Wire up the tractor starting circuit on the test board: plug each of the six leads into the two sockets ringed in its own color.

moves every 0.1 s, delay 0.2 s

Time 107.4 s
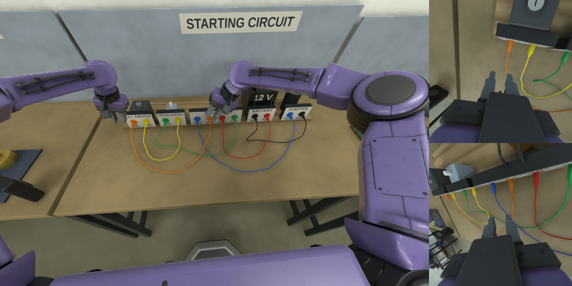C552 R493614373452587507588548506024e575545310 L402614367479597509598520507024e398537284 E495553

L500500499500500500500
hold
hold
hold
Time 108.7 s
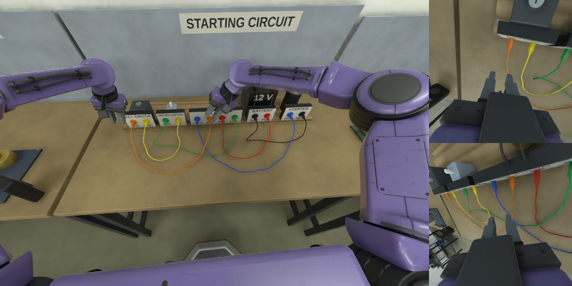C552 R493614373452587507588548506024e575545310 L402614366479597509598520507024e398536283 E495553

hold
hold
hold
hold
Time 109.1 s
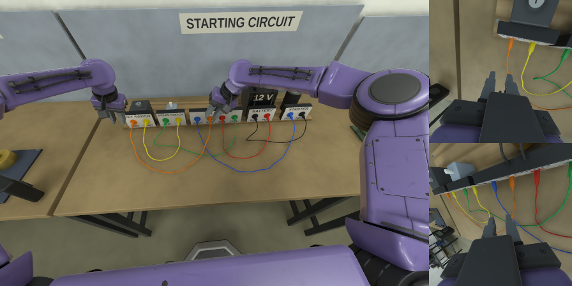C552 R493614373452587507588548506024e575545310 L402614366479597509598520507024e398536283 E495553

done
